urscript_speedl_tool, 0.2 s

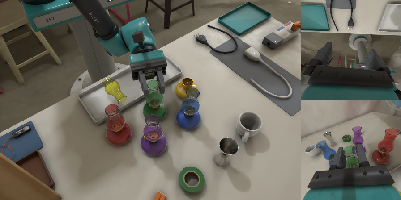R -7 481 378, 21 16 -96, -98 0 -22, 32. L 162 363 710, 0 100 0, -89 0 -46, 94. Camera 599, -3 82 58, 100 3 0

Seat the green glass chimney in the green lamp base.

speedl(in_tool([-0.019, 0.002, -0.010, 0.00, 0.13, 0.00]), a=5) # right
rq_move(254) # right
speedl(in_tool([0.000, 0.000, 0.000, 0.00, 0.00, 0.00]), a=5) # left
rq_move(0) # left
